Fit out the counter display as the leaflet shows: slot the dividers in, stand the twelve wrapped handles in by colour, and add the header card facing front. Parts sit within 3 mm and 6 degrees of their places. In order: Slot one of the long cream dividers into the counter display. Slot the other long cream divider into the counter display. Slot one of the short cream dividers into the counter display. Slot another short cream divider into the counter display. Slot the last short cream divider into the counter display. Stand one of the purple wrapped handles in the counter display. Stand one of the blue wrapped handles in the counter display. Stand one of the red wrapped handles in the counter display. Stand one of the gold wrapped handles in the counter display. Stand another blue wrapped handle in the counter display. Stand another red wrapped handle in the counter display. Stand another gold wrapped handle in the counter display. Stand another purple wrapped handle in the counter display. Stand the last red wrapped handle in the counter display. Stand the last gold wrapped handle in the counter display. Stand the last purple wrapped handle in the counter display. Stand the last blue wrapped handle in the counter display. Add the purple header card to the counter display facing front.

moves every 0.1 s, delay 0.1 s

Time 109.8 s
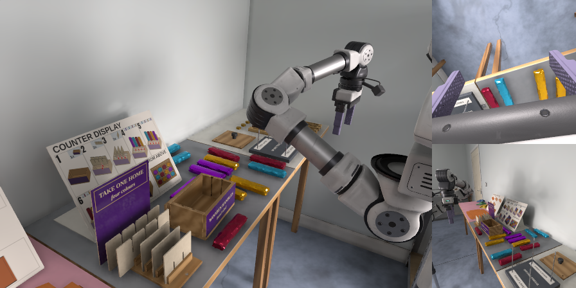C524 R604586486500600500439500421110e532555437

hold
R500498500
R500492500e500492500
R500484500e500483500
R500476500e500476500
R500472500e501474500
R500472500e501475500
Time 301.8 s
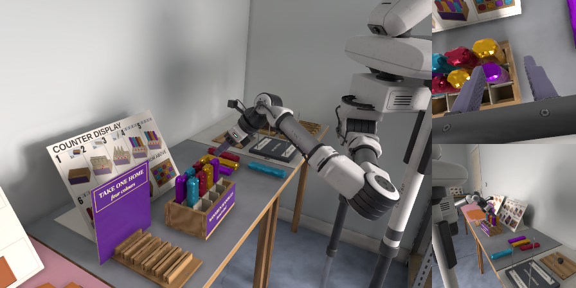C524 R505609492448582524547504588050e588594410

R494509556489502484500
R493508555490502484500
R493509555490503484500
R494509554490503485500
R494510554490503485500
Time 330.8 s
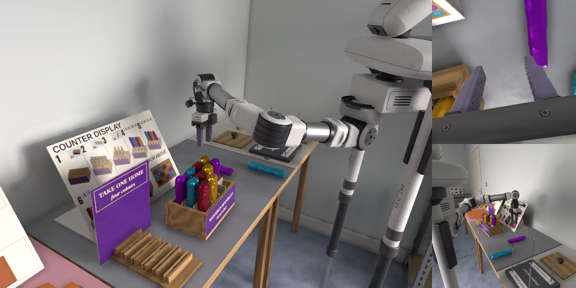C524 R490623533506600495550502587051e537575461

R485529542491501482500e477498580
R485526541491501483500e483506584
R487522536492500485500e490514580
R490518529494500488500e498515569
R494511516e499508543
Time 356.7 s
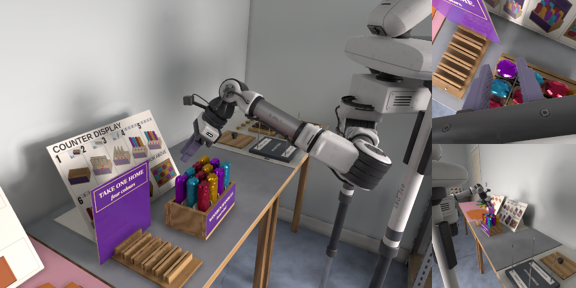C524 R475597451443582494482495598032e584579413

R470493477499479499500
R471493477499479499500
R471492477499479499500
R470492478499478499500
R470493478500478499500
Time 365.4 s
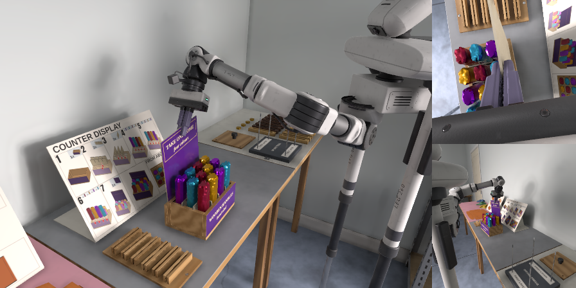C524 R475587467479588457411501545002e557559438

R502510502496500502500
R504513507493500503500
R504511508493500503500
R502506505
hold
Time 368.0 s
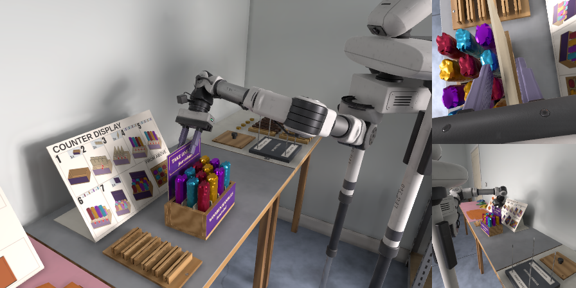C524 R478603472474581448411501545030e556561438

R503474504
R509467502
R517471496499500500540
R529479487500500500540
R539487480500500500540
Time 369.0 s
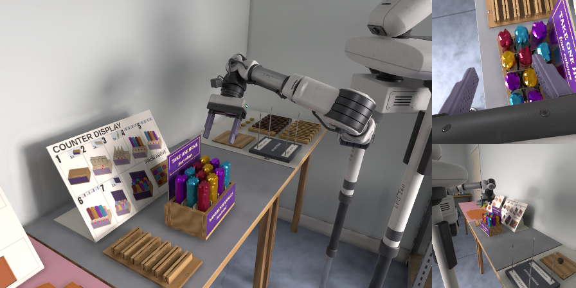C524 R506588460474581447411500545070e580552423

hold
R501500500500500499500
hold
R500500500
hold
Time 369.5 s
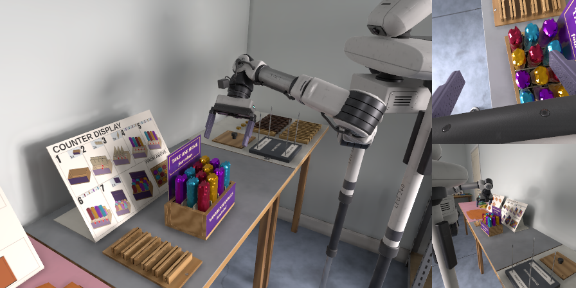C524 R508588459474581447411501545109e582553422

hold
hold
hold
hold
hold
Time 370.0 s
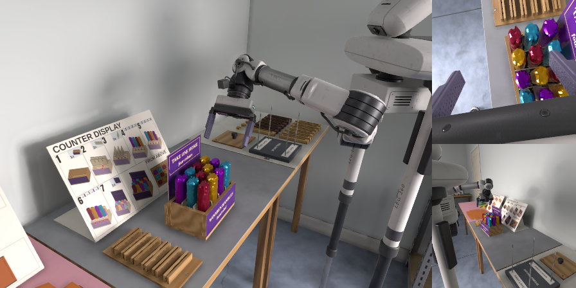C524 R508588459474581447411501545109e582553422

hold
hold
hold
hold
hold
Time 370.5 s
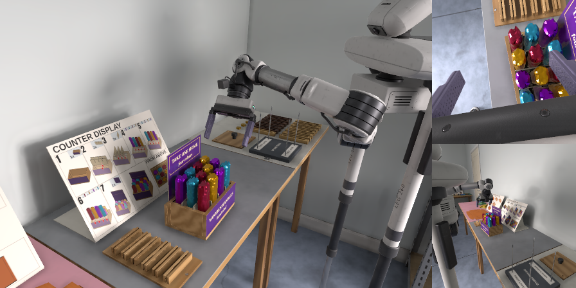C524 R508588459474581447411501545109e582553422

done
